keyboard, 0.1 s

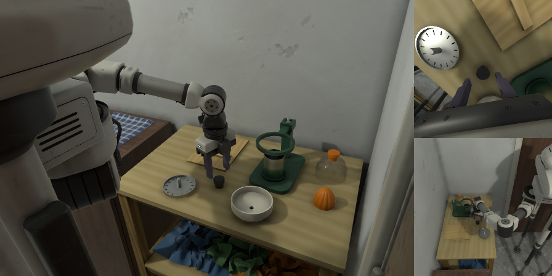R -3 529 726, 1 100 1, 78 -1 63, 55. Base. Camera 593, -3 50 87, 100 7 0

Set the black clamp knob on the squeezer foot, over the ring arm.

> f4 w1
